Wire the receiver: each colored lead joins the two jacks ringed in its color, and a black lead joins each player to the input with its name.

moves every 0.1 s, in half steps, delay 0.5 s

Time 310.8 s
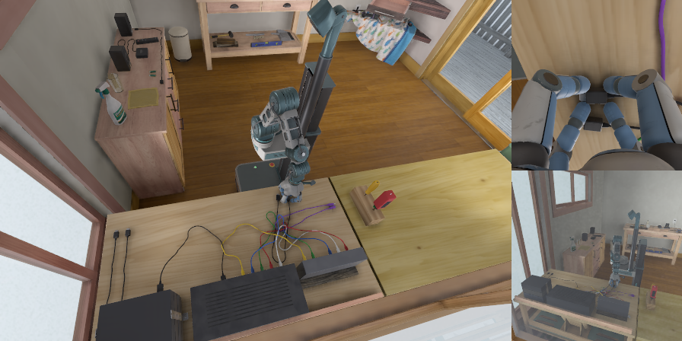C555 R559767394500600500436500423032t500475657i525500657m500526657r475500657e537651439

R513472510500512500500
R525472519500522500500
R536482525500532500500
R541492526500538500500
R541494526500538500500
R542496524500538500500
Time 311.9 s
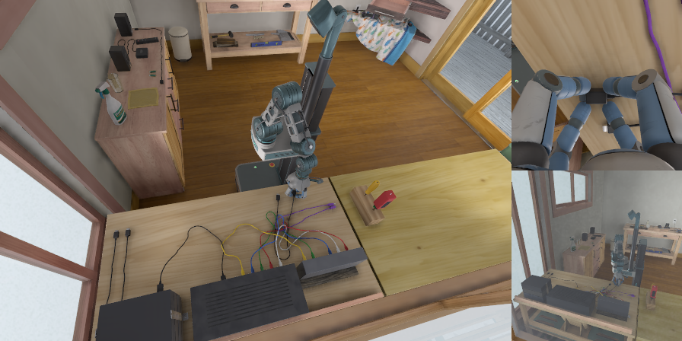C555 R568762400500600500417500445029t500476657i524500657m500524657r475500657e540648445

R546508500500538500500
R546508495500538500500
R548510489500538500500
R547512485500538500500
R547512485500538500500
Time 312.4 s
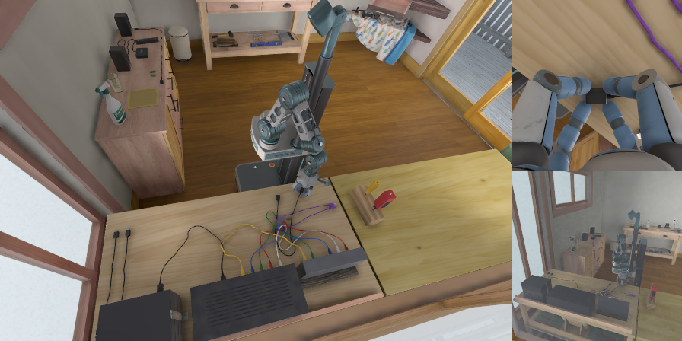C555 R579762404500600500403500476029t500476657i524500657m500524657r475500657e547648445

R547510485498538499500
R540508488498532499500
R530508490498522499500
R516504495500512500500
hold
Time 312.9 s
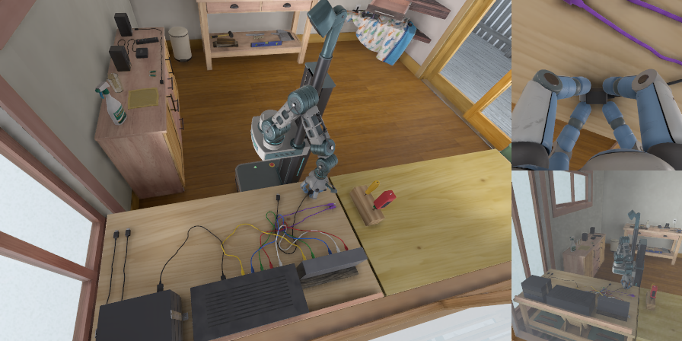C555 R592765401500600501401500514029t500476657i524500657m500524657r475500657e560651440

hold
hold
Rt500502499i498500499m500497499r502500499
Rt500501500i500500499m500501500r500500499
Rt500498500i502500500m500502500r498500500
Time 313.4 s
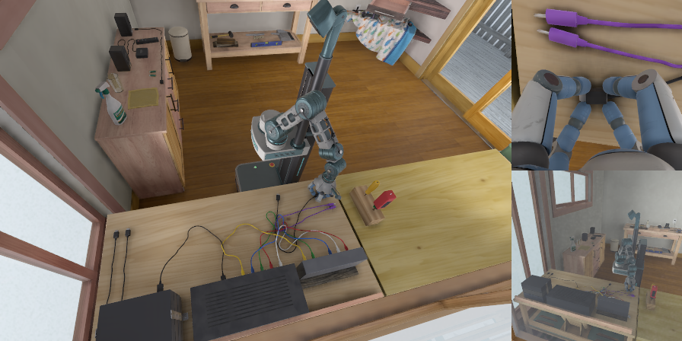C555 R600767399500600500406500535029t500476657i524500657m500524657r475500657e565653438

Rt500496500i504500500m500504500r496500500
Rt500490500i509500501m500509500r491500501
Rt500491500m500508500
Rt500494500r495500500
hold
R500488500497498500500
R500466500496496499500i501500500
R499456502492488497500
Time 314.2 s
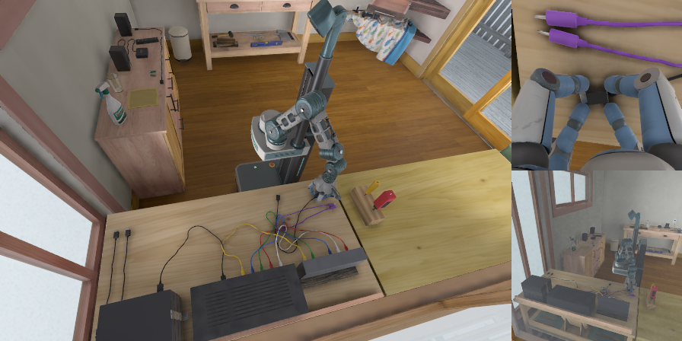C555 R600767399500600500406500535037t500472657i528500657m500528657r471500657e565653438

R496466502488478493500
R499480502484470491500
R499488502484468488500
R499492502484468488500
R497492500485468486500
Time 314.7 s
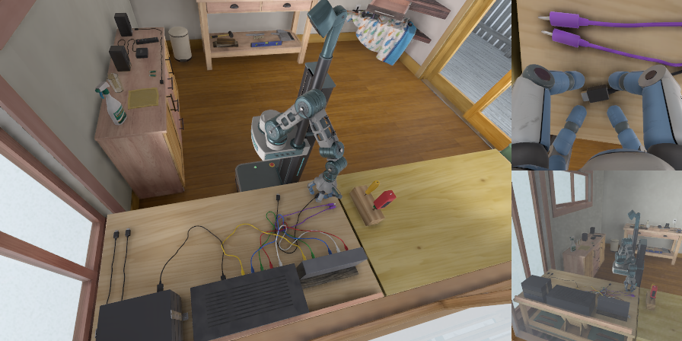C555 R600763399501600498405501532049t500466657i534500657m500534657r466500657e562651442

R499494502485468486500
R499496502487468485500
R497496500487468485500
R496496499488470483500
R497496500489470482500
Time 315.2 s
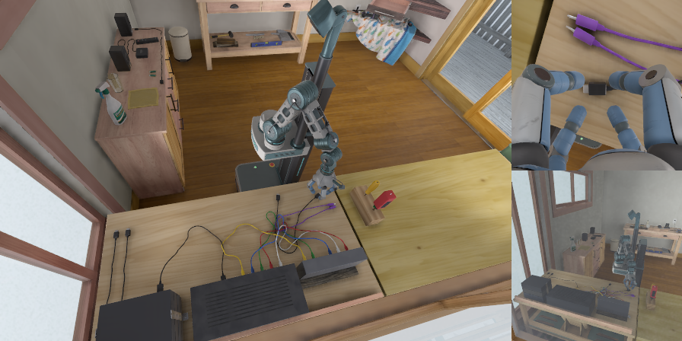C555 R600758399512598486401513505049t500466657i534500657m500534657r466500657e554647448

R497496500492468481500
R497498500492468481500
R496500499492468481500
R497500500495468481500
R497498498496468479500
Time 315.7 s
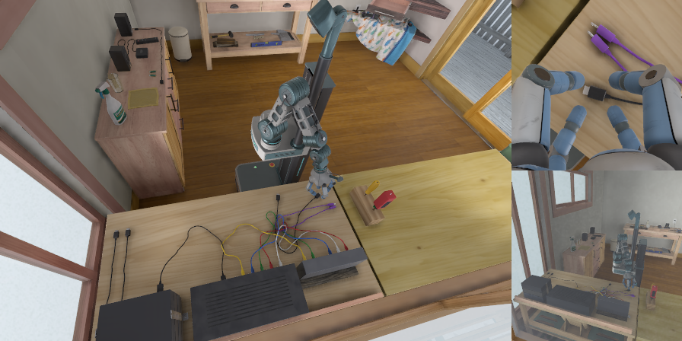C555 R600757398528594480405524478049t500466657i534500657m500534657r466500657e546646450

R497498498496468479500
R497498498496468479500
R498498499499468479500
R500498497500468480500
R498498496501470478500
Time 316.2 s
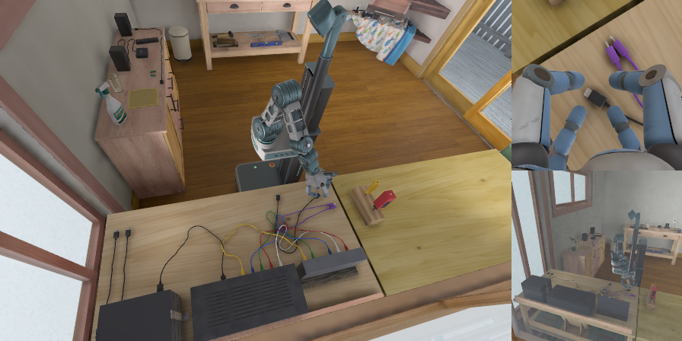C555 R600756399549586485421536450049t500466657i534500657m500534657r466500657e539647446

R498500499501468478500
R497500498502472481500
R498500499502476484500
R498500499503486490500
R500500500501494496500
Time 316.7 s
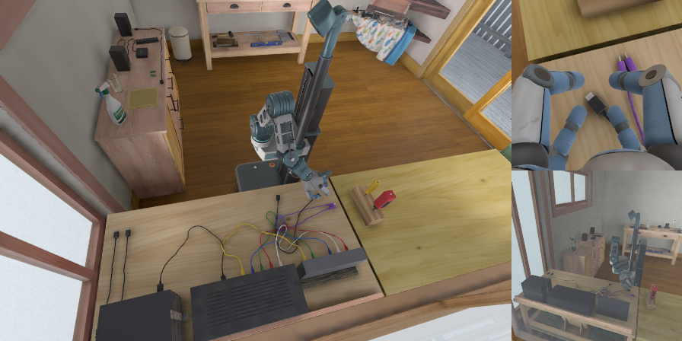C555 R600756398566575499446546430049t500466657i534500657m500534657r466500657e532653435

R500498500
hold
hold
R500504500500492500500
R501506498500482503500
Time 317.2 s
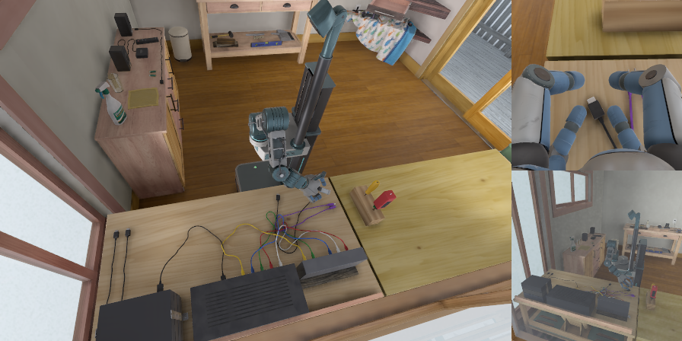C555 R600755398574565516470554421049t500466657i534500657m500534657r466500657e529662423

R500508497499474504500
R500508497499468504500
R498510499499466504500
R500512497498466506500
R500516497496468505500
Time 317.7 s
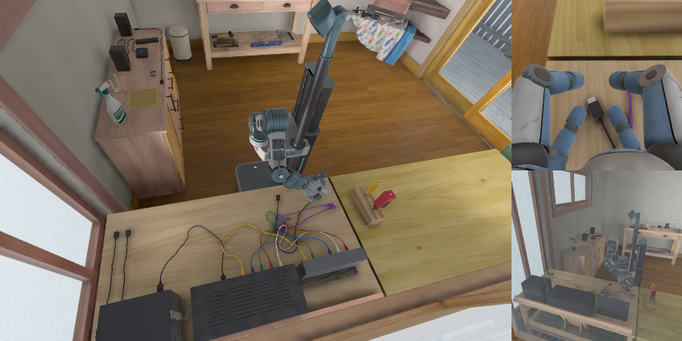C555 R600755398574565518472554420049t500466657i534500657m500534657r466500657e529663423

R498522499498470503500
R498526499499480502500
R500526500499490502500t500506500i494500500m500495500r505500500
R500520500t500512500i488500500m500489500r511500500
R502512501m500489500r511500500
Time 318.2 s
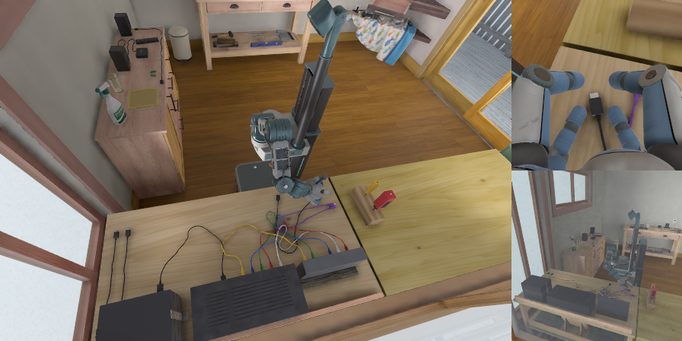C555 R599758398563568538495552415049t500466657i534500657m500534657r466500657e534671414

R502506501t500502499i496500499m500497499r504500499
R499504502t500502499i495500498m500495498r505500498
R500504500t500501499
R500504500
R500504500i498500499
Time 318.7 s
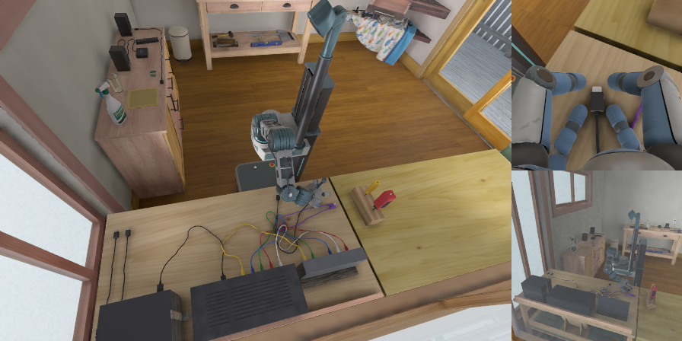C555 R599764398556569545505551414035t500473658i527500658m500528657r472500657e537676410

hold
hold
hold
R500480500
R500458500
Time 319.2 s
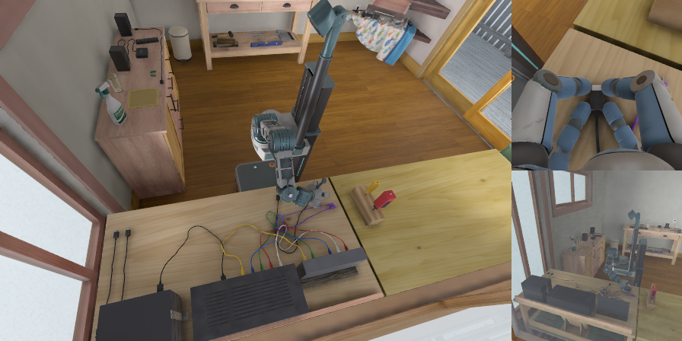C555 R599765398556570544505551414028t500477656i520500655m500525656r476500656e537677410

R500444500
R499450502
R500470500
hold
R502498501
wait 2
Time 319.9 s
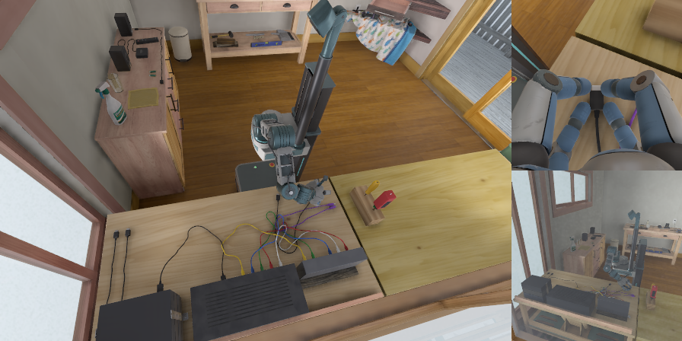C555 R599757398556570544505551414029t500477656i520500655m500525657r475500657e536672413

hold
hold
hold
hold
hold
R492478497502508497500
